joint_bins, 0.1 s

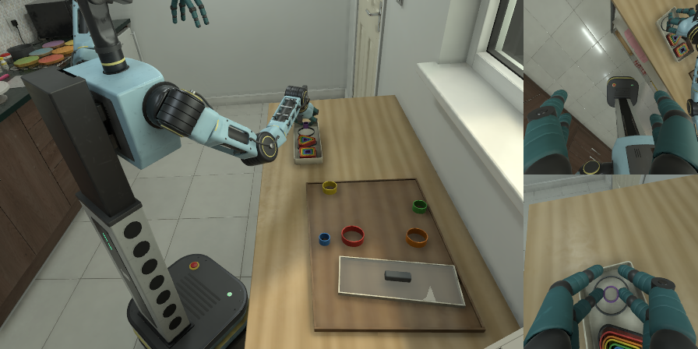R joints 39 12 -26 68 30 -60 84, 684 -136 61, 59 27 -76, 41 -91 0, 19, tips 19 -17 132, 19 17 131, -19 18 131, -19 -18 131. L joints 155 26 -129 80 -36 101 -52, 437 168 477, 0 0 -100, 0 -100 0, 112, tips 19 66 131, 19 -66 131, -19 -66 131, -19 66 131. Torso joints 685. Base. Camera -335 -932 775, 54 59 -60, 68 -73 -10

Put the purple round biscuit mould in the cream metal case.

127 128 128 128 128 129 128 43 128 128 128 128 128 128 128 128 128 128 128 128 128 128 128 128 128 128 128 255 128 128 128 128 128 128 128 128 128 128 128 128 128 128 128 128
